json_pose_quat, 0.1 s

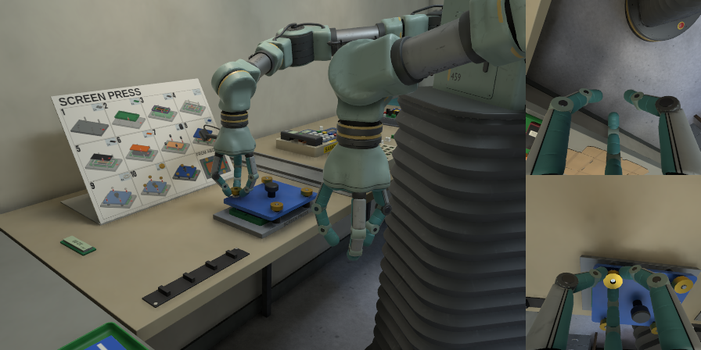R 581 -99 859, 0 0 -100, -96 -29 0, 22, tips 0 -18 146, 16 9 146, -17 9 146. L 452 291 921, 0 0 -100, -96 -29 0, 36, tips 0 26 146, 23 -13 147, -23 -13 147. Base. Camera 675 832 1229, -16 -93 -34, -99 16 0
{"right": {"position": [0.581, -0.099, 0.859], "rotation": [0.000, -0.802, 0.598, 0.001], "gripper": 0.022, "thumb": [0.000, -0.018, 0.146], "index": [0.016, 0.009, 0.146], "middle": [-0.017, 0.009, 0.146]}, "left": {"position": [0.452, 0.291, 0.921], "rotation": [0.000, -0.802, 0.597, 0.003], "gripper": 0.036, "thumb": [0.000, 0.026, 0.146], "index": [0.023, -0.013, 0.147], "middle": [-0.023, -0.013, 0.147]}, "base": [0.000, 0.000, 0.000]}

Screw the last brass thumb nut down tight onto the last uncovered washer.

{"right": {"position": [0.579, -0.099, 0.860], "rotation": [-0.001, -0.957, 0.292, 0.001], "gripper": 0.007, "thumb": [0.000, -0.007, 0.141], "index": [0.003, 0.001, 0.139], "middle": [-0.004, 0.004, 0.140]}, "left": {"gripper": 0.037, "thumb": [0.000, 0.027, 0.146], "index": [0.023, -0.014, 0.147], "middle": [-0.023, -0.013, 0.146]}}
